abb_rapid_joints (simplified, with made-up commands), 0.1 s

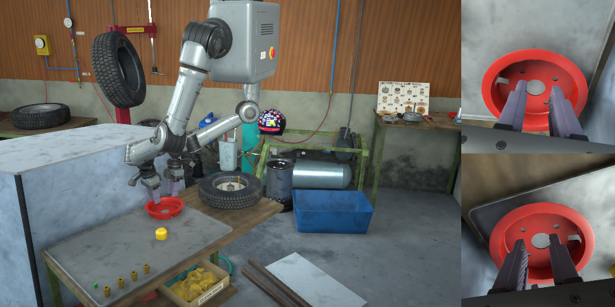R joints -1 -7 -37 68 5 -64 -34, 329 50 87, 6 14 -99, -91 42 0, 30. L joints 12 16 -34 66 -55 -54 -34, 367 134 85, -7 -14 -99, 91 -42 0, 30. Torso joints 730. Base. Camera -532 1297 837, 39 -85 -35, -91 -41 -1
T_ROB_R: MoveAbsJ [-1.5,-7.3,-36.7,68.1,5.4,-63.7,-34.0], v10, fine, tool0;
T_ROB_R: g_MoveTo 30.5;
T_ROB_L: MoveAbsJ [12.3,16.1,-33.8,66.4,-54.8,-53.7,-34.1], v10, fine, tool0;
T_ROB_L: g_MoveTo 30.4;
Set_torso [730.3];
Set_base [0.0,0.0,0.0];

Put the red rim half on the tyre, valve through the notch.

T_ROB_R: MoveAbsJ [0.1,-8.4,-35.9,62.0,4.6,-59.5,-33.7], v300, fine, tool0;
T_ROB_L: MoveAbsJ [13.4,15.6,-36.4,61.7,-49.7,-50.6,-37.8], v200, fine, tool0;
Set_base [0.0,0.2,0.0];
